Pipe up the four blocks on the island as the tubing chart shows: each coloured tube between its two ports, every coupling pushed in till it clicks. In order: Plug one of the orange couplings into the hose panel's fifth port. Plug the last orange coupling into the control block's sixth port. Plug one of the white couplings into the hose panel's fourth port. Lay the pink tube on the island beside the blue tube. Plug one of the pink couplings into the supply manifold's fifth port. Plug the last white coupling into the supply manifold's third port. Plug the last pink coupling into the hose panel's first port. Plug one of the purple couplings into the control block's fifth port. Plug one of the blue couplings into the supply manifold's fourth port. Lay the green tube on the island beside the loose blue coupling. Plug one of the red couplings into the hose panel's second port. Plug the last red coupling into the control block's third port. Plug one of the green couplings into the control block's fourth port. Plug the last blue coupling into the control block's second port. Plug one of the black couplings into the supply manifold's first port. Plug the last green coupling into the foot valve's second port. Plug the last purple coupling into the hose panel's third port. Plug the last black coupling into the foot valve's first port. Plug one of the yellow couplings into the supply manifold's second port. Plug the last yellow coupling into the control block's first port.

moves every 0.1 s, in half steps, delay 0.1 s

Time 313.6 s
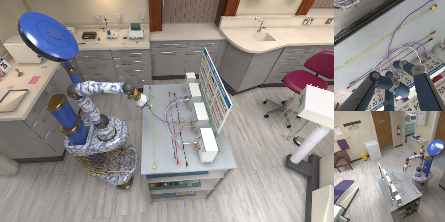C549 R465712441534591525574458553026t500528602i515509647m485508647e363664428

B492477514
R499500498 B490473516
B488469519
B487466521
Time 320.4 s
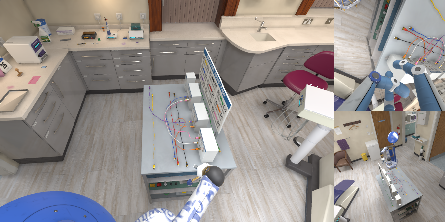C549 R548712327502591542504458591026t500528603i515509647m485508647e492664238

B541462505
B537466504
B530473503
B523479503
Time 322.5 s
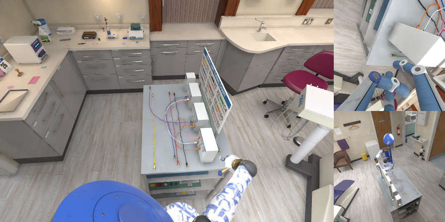C549 R587728348498585553498447585026t500528603i515509647m485508647e530663259

R551574562520494499500
R534568564519494497500
R516562568517494498500
R499554570517494498500
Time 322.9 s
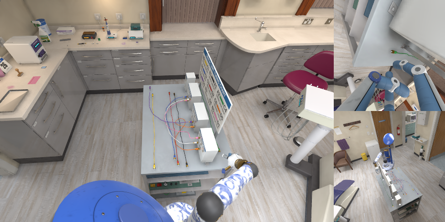C549 R597743361495577563495437577026t500528602i515509647m485508647e538666278

R488548566515496499500
R484540559509498500500
R484532550
R489518532
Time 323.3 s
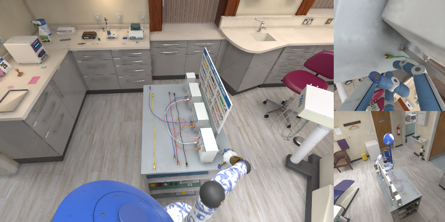C549 R595754377492571570492430571026t500528603i515509647m485508647e544671290

hold
hold
hold
R498518505
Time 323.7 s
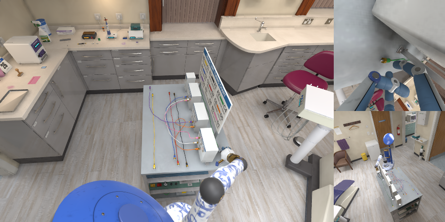C549 R594756379492571570492430571026t500528602i515509647m485508647e544671291

R495536509
R495540509
R499532503
R500520500
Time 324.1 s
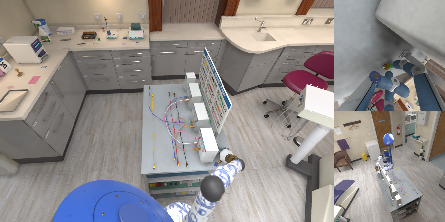C549 R593762381492571570492430571026t500528602i515509647m485508647e546673295

hold
R500504500500500500500i500498500
Ri501496500m501499500
Ri501495499m501498500
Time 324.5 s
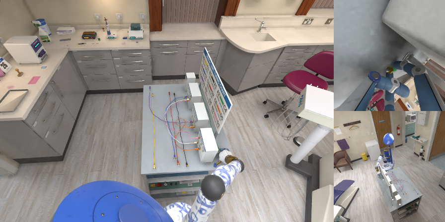C549 R593764381493571570492429570027t500528602i515510647m485509647e546673295

Ri493491499m509494500
Ri486488494m514490495
hold
Ri490490494m508492495
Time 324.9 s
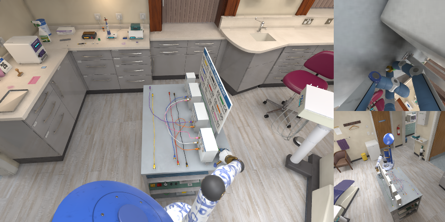C549 R593763381493570571492429570022t500528602i512508647m489507648e546673295

Ri491491495
R499508498i492491495
hold
hold
hold
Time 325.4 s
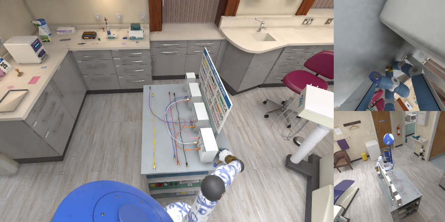C549 R593763381493570571492429570021t500528602i512507647m489507648e546673295

hold
R504506480
R507504459
R510504448
R510504448
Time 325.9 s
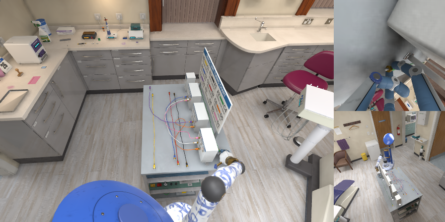C549 R594763377493570571492429570020t500528602i512506647m489506647e546672292

R508506449m508495496
R506506466i492493495
hold
hold
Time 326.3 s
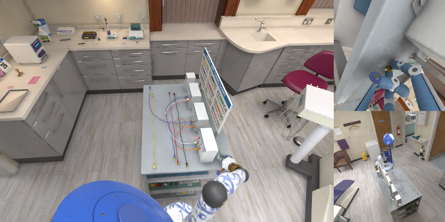C549 R595763368493570571492429570020t500528602i512506647m489505647e546671288

R500500500500500500500
Rt500500499
Rm508496496
Ri491495496m508497496
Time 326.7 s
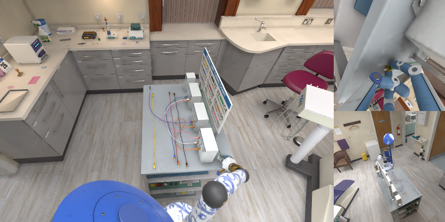C549 R596763368492570571492428569019t500528602i512504647m489504647e546670288

Rm509498496
hold
R505504482t500500501
R510508457496500500500
